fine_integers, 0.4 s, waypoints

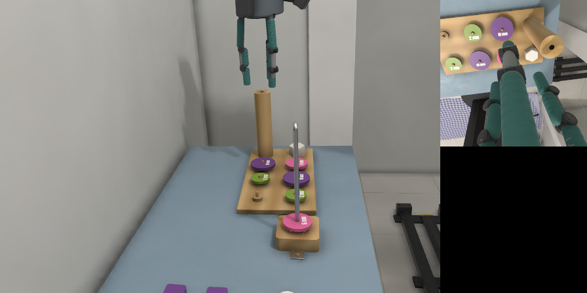R 654 -184 234, 1 -3 -100, 63 -77 3, 56. Base. Camera 529 752 476, 23 -89 -39, -97 -21 -9
65403,-18433,23394,29300,10480,-35,5623,0,0,0

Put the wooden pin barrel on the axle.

66734,-25227,22404,28932,12110,108,5623,2,-2,0
